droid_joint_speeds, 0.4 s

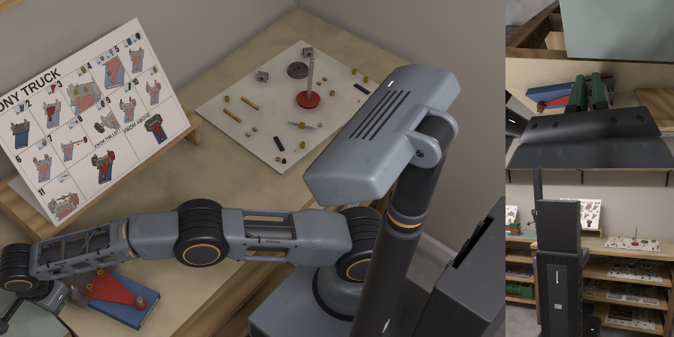R joints -47 68 39 -8 78 -56, 500 440 60, 4 -14 -99, 97 26 1, 11. Torso joints 505. Base. Camera -205 616 1186, 43 -49 -76, -75 -66 0

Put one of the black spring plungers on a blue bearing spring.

[0.01, -0.03, 0.06, 0.00, -0.03, 0.00, 0.91, 0.000, 0.000, 0.000, 0.000]
